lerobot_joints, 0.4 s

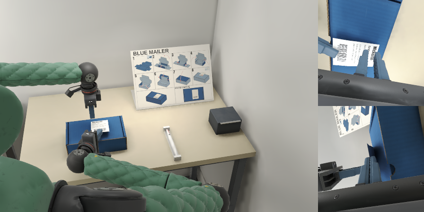R joints 43 33 -75 115 -31 -87 -8, 770 -78 952, 97 -20 -16, -17 -4 -99, 0. L joints 89 19 -101 83 90 -79 -13, 853 -35 984, -1 1 -100, 97 23 0, 13. Torso joints 772. Base. Camera -293 -334 1880, 81 0 -59, 2 -100 2
{"right_j1.pos": 43.2, "right_j2.pos": 33.4, "right_j3.pos": -75.2, "right_j4.pos": 114.6, "right_j5.pos": -31.3, "right_j6.pos": -86.7, "right_j7.pos": -7.8, "right_grip.pos": 0, "left_j1.pos": 88.5, "left_j2.pos": 19.4, "left_j3.pos": -101.0, "left_j4.pos": 83.0, "left_j5.pos": 89.6, "left_j6.pos": -78.6, "left_j7.pos": -13.0, "left_grip.pos": 12, "t1.pos": 772.4, "forward.pos": 0.0, "left.pos": 0.0, "turn_left.pos": 0.0}

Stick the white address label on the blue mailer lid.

{"right_j1.pos": 42.4, "right_j2.pos": 33.4, "right_j3.pos": -75.5, "right_j4.pos": 113.9, "right_j5.pos": -32.2, "right_j6.pos": -86.2, "right_j7.pos": -7.0, "right_grip.pos": 0, "left_j1.pos": 85.7, "left_j2.pos": 16.0, "left_j3.pos": -101.8, "left_j4.pos": 78.9, "left_j5.pos": 87.8, "left_j6.pos": -76.4, "left_j7.pos": -13.1, "left_grip.pos": 12, "t1.pos": 775.9, "forward.pos": 0.1, "left.pos": -0.1, "turn_left.pos": 0.0}
